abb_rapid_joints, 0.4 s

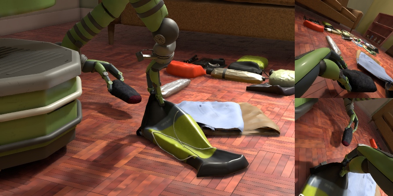R joints -49 103 -17 57 -117 -38 40, 463 324 102, 23 6 -97, -67 73 -12, 0, tips 14 45 146, 24 55 145, 6 55 146. L joints 58 97 -43 104 -35 -113 73, 214 518 73, 77 -35 -53, -41 -91 0, 32, tips 12 -10 146, 24 -56 145, 6 -57 146. Torso joints 11. Camera 948 -1071 552, -34 89 -29, 93 37 3
T_ROB_R: MoveAbsJ [-48.8,103.2,-17.5,57.0,-116.6,-37.5,40.5], vmax, fine, tool0;
T_ROB_R: g_MoveTo 0.0;
T_ROB_R: Set_thumb [14.3,44.7,146.0];
T_ROB_R: Set_index [24.2,54.6,145.5];
T_ROB_R: Set_middle [6.3,55.4,146.0];
T_ROB_L: MoveAbsJ [57.8,97.0,-42.6,103.8,-34.5,-113.0,73.0], vmax, fine, tool0;
T_ROB_L: g_MoveTo 31.7;
T_ROB_L: Set_thumb [12.1,-9.6,146.2];
T_ROB_L: Set_index [24.3,-55.7,145.3];
T_ROB_L: Set_middle [6.5,-56.9,145.9];
Set_torso [10.7];

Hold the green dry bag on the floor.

T_ROB_R: MoveAbsJ [-50.6,102.8,-21.6,53.8,-120.4,-45.8,48.1], vmax, fine, tool0;
T_ROB_R: Set_thumb [16.7,59.0,142.8];
T_ROB_R: Set_index [23.2,50.1,144.0];
T_ROB_R: Set_middle [6.1,49.7,143.9];
T_ROB_L: g_MoveTo 16.6;
T_ROB_L: Set_thumb [14.9,-28.8,147.4];
T_ROB_L: Set_index [21.4,-42.1,139.2];
T_ROB_L: Set_middle [5.4,-45.8,140.9];
